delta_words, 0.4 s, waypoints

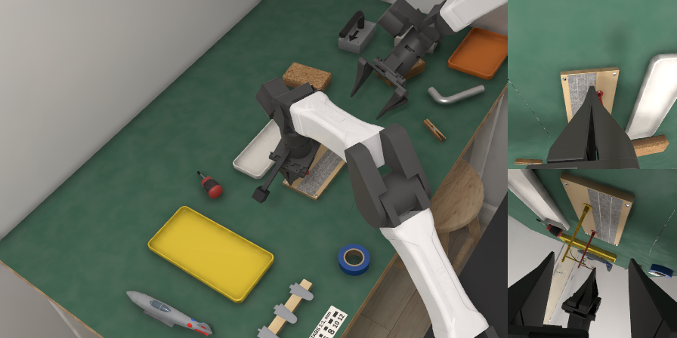R 142 978 995, -71 55 -44, 66 32 -67, 75. L -37 977 787, 2 95 30, -86 -14 49, 0. Camera 1068, -9 76 64, 99 12 0

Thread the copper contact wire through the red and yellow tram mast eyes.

R left 1 up 1 tipaway 0 L right 2 away 1 ccw 1 tipright 1
